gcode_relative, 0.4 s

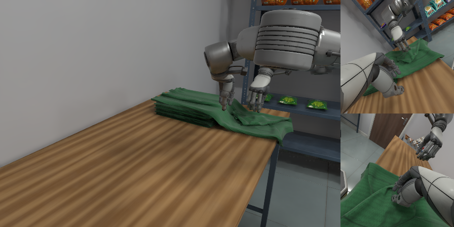R 539 -69 79, 1 3 -100, 12 99 4, 10, tips 16 37 135, 25 63 135, 6 64 135, -12 65 132. L 595 165 153, 2 -7 -100, -20 98 -7, 35, tips 14 -25 134, 25 -76 136, 7 -76 136, -11 -77 131. Base. Camera 234 1051 475, 53 -76 -36, -82 -57 0

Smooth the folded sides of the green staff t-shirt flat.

T1 G91 G1 X-2.8 Y6.1 Z-1.1 A0.0 B0.0 C0.0 S10.7
T2 G91 G1 X0.0 Y0.0 Z0.0 A0.0 B0.0 C0.0 S35.3
